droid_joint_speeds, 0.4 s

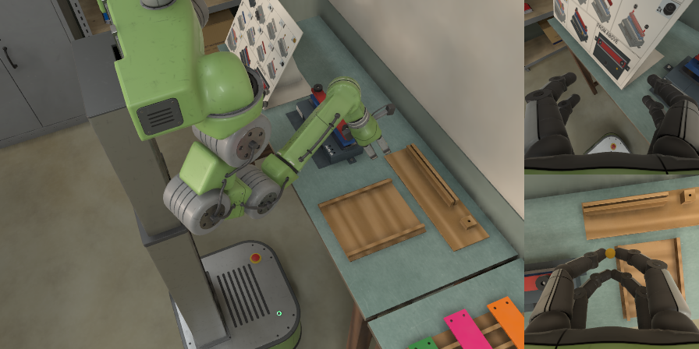R joints -21 -42 83 73 132 111 -101, 488 -95 994, 44 -5 -90, -11 -99 1, 8, tips 18 -13 146, 18 11 146, -18 4 146, -18 -7 146. L joints -44 -59 11 141 88 118 -40, 253 306 956, 50 61 -61, 77 -64 0, 101, tips 18 59 146, 18 -58 147, -18 -58 146, -18 59 147. Torso joints 767. Base. Camera -43 -822 1999, 16 60 -78, 93 -36 -8

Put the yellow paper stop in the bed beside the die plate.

[-0.72, -0.01, -0.08, 0.03, -0.26, 0.10, 0.46, 1.00, 0.000, 0.000, 0.000, 0.000, 0.000, 0.000, 0.000, 0.000, 0.000, 0.000, 0.000, 0.000, 0.00, 0.00, 0.00, 0.00, 0.00, 0.00, 0.00, 0.20, 0.000, 0.000, 0.000, 0.000, 0.000, 0.000, 0.000, 0.000, 0.000, 0.000, 0.000, 0.000, 0.000, 0.000, 0.000, 0.000]
